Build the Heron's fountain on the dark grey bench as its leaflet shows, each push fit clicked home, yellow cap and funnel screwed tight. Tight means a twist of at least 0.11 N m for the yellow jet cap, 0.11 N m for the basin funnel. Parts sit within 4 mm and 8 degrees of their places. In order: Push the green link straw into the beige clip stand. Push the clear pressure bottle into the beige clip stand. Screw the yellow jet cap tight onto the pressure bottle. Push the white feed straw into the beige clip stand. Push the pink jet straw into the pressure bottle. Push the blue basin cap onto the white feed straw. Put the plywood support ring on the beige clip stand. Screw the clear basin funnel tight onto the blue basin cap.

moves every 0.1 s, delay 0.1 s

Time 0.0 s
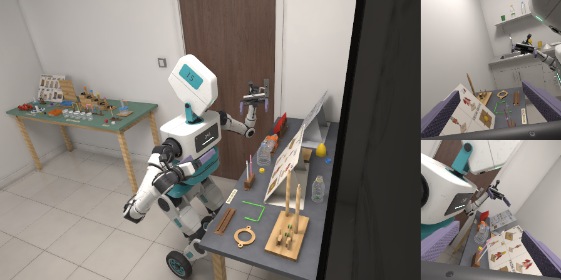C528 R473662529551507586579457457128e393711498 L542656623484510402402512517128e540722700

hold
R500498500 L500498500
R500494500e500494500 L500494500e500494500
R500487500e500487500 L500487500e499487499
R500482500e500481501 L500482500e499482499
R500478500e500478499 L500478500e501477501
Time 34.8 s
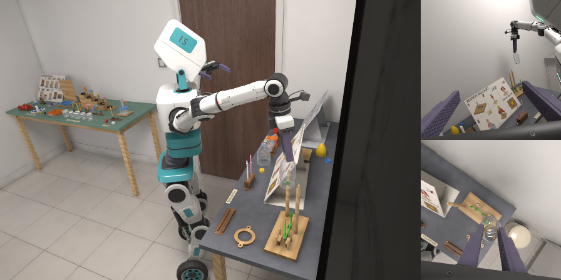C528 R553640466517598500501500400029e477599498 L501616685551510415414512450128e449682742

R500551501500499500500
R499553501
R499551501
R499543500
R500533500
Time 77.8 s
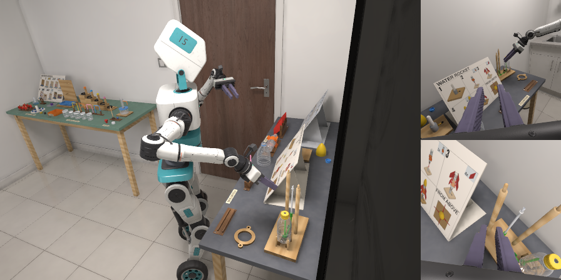C528 R547692508566572522538493408018e430625485 L521647650534535413408493461028e458675745

R496477543501482499500 L515528456508498506500
R498476544501482500500 L512527454508497506500
R499475545502482500500 L508527453508496505500
R500476544503482500500 L505528454508494505500
R501478543504482500500 L501530455509493504500
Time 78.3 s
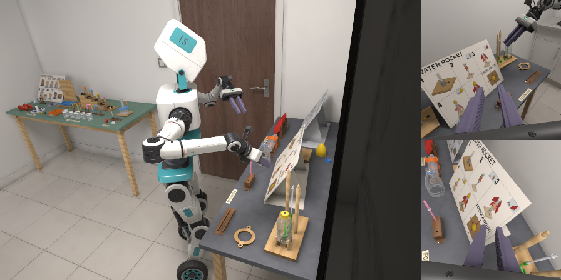C528 R545679532555571545567495426018e435628483 L528663625533552421411489455028e482674732

R501479543504483500500 L499531456509492503500
R502481542504484500500 L497533457508491503500
R502483539505484499500 L495534459508490503500
R502486533505486499500 L494536461509489502500
R501490525504490499500 L494538462509489502500
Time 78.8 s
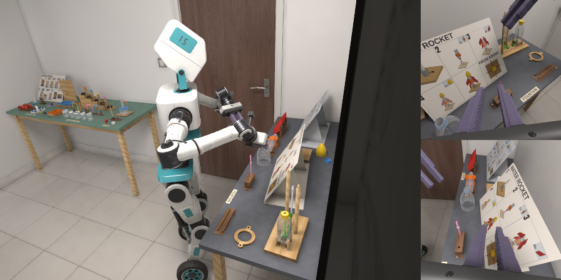C528 R545669554538566564586499449018e450633482 L527681602541566437421492440028e499679707

R501494514503495499500 L497539465509489502500
L499539469509488502500
R500500501 L502533477508489502500e504502461
R500501500500500500500 L505524485506491502500e506494475
L505513493503495501500e505493488
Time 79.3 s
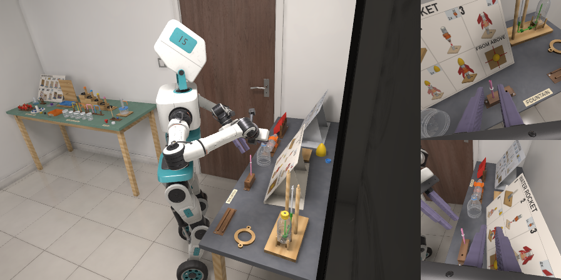C528 R545667557536564567588500453018e453634482 L528700587549576457435499424028e504680683

Le502497497
L500500500500500500500
hold
L500501499
L504508496
L509514492
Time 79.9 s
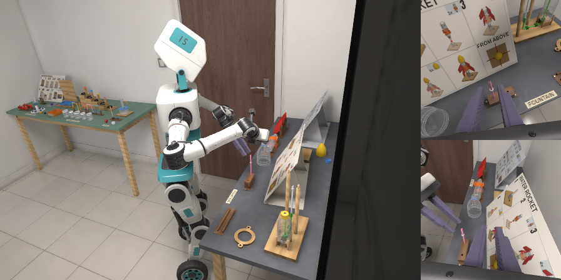C528 R545667558536565567588500453018e453634482 L529702586549576458436500423028e504680682

L510514492
L507512493
L506511494
L506510495
L504506497
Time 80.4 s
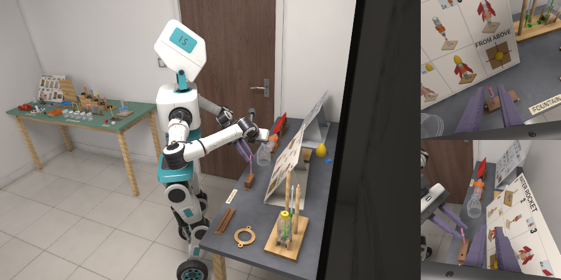C528 R545667557536565567588500453018e453634482 L533709582549576458436500423028e503681681

hold
hold
L500500500500500500493
hold
hold
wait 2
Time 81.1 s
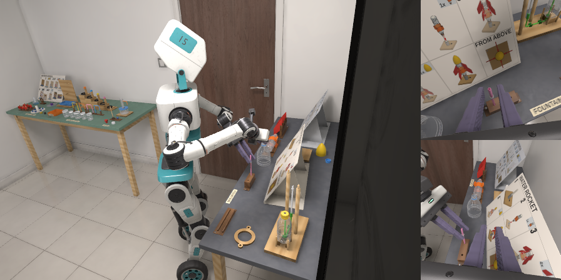C528 R545667557536565567588500453018e453634482 L534710582549576458436500423021e503682681

L500500500500500500493
hold
L500500500500500500494
hold
L500500500500500500497
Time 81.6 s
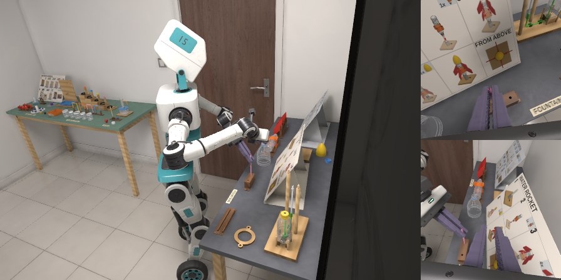C528 R545667557536565567588500453018e453634482 L534710582549576458436500423006e503682681

hold
hold
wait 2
L500486500
L500472500500499500500
L501464501
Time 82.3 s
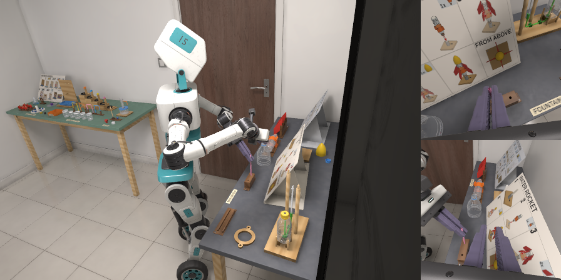C528 R545667558536565567588500453018e453634482 L534705582549576458436500423005e505679680

L504460504500498499500e517470495
L514461513500495496500e518465503
L525467523501491494500e517463513
L532475529500491495500e511473521
L536482533500492496500
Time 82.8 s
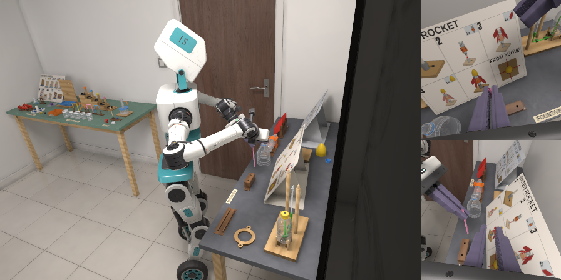C528 R545667557536564568588500453018e453634482 L541686589558573464444504417005e512663684

L537485534500493497500
L536485535500493497500
L535484535500493499500
L533484536500493500500
L530487539499493501500
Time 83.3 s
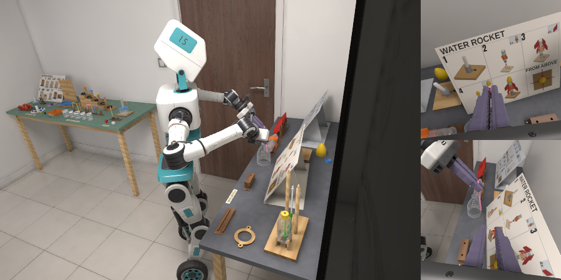C528 R545667557536564568588500453018e453634482 L560677609565571472455505411005e512658698

L527491542499494503500
L522497544499494504500
L517503543499494505500
L511508537500495505500
L507509529500496504500
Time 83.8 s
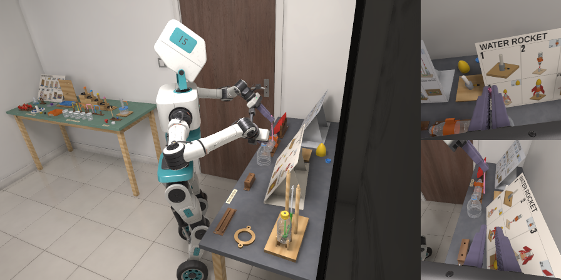C528 R545667558536564568588500453018e453634482 L571675633563575478466501406005e507657712

L503506516
L501502505
hold
hold
B500500498
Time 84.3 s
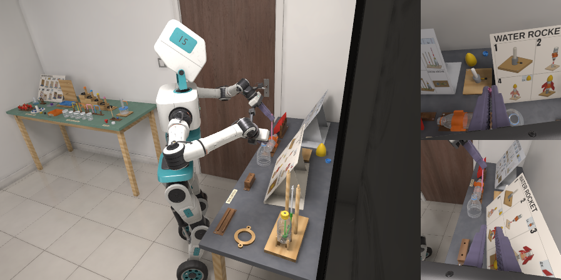C528 R545667557536565567588500453018e453634482 L572677638561576479468500405005e505658715

B500500493
B500500486
B500500477
R499500499 L500500499 B500500469
B500500462
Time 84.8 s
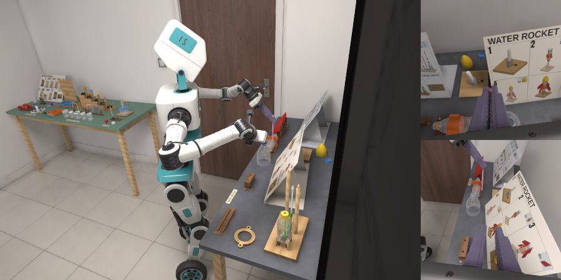C528 R543667553539565566586500449018e447634481 L573677633560576477464500407005e509658712

B500500456
B500500450
L500500499 B500500443
B500500438
R499500499 B500500433
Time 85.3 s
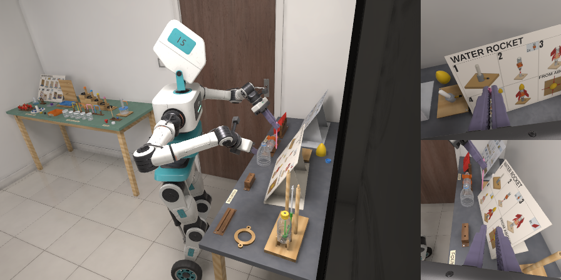C528 R527667532551565557574500433018e415634481 L573677603554576465446500416005e529658691

B500500429
B500500425
L499500500500501500500 B500500422
B500500420
B500500419
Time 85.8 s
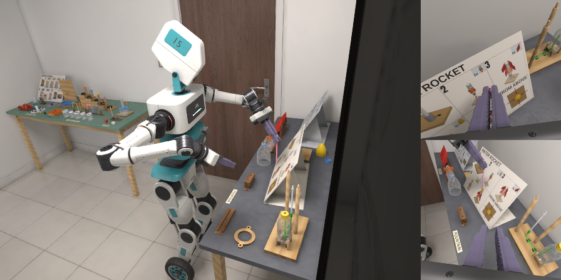C528 R498667508565564540552500415018e376634492 L563677564542576451424500435005e545658660

B500500419
B500500419
B500500420
B500500421
B500500423
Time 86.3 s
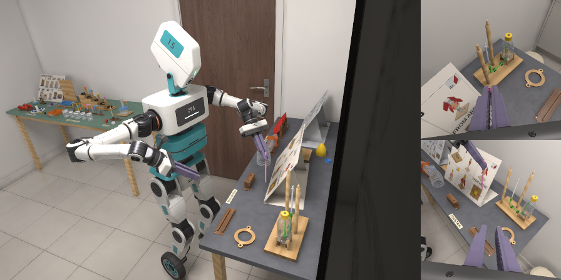C528 R461667493574564518524500403018e340634515 L540677526525577441408500462005e553658623

B500500427
B500500431
B500500435
B500500440
B500500446
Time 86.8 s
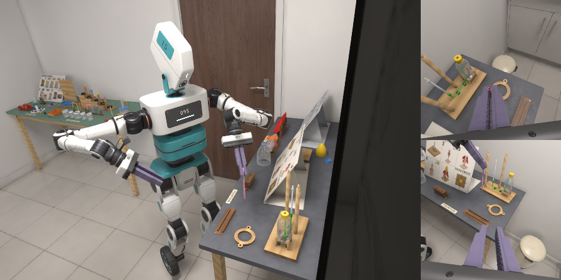C528 R429667490576564499499500400018e320634537 L514677502509576436401500485005e551658597

R501500500 B500500452
L501500500 B500500458
B500500465
B500500473
R501500500 B500500481
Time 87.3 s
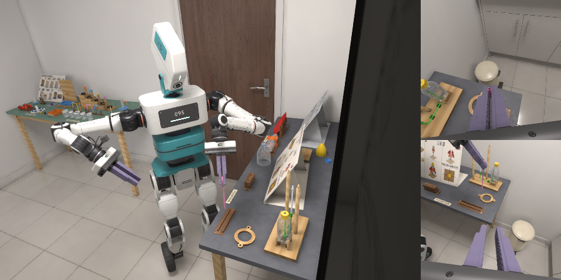C528 R405667492575564485480500402018e306634560 L491677489497576436400500504005e545658574

L501500500 B500500489
L501500501
R501500500 L501500501
L501500500500499500500
hold
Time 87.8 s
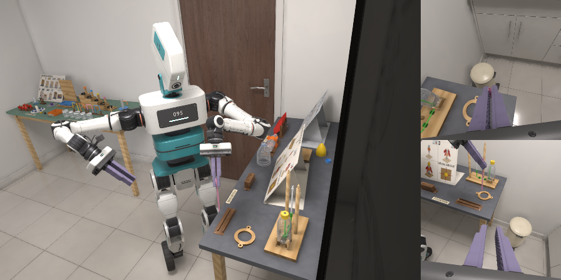C528 R402667493574564483478500403018e305634562 L487677488496576436400500507005e544658573

hold
hold
L516495494500497500500
L533490487500495500500
L543487483501494500500
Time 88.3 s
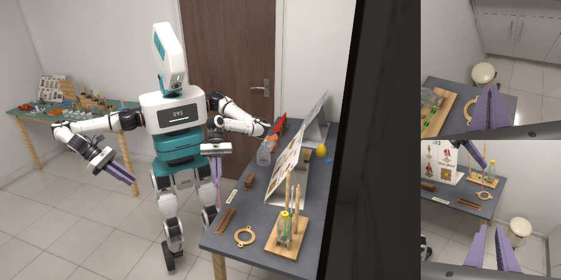C528 R402667493575564483478500403018e305634562 L492676486498576436400500503005e546656574

L547485481501492500500
L547482481500492500500
L547480481499493500500
L547479481500493500500
L546478482500493499500
